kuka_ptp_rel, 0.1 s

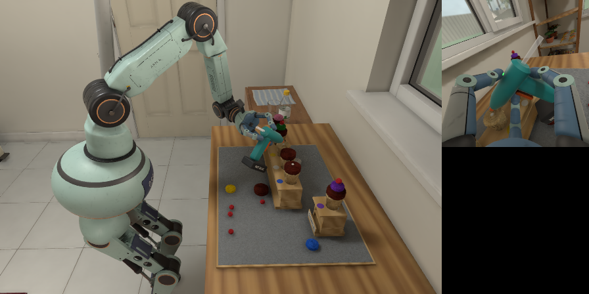R joints -28 45 116 -95 91 -52, 477 -2 961, 54 -84 -4, -55 -32 -77, 49, tips 0 -31 146, 30 17 146, -28 16 145. Torso joints 259. Base. Camera 305 -843 1487, 1 83 -56, 100 -3 -3

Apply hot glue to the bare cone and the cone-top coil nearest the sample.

PTP_REL {A1 -0.05, A2 -0.39, A3 0.22, A4 0.05, A5 0.00, A6 -0.18}
GRIP(35.9)
SET_thumb({thumb_x 0.0, thumb_y -1.3, thumb_z 0.2})
SET_index({index_x 1.4, index_y 0.8, index_z 0.6})
SET_middle({middle_x -1.5, middle_y 0.7, middle_z 0.7})
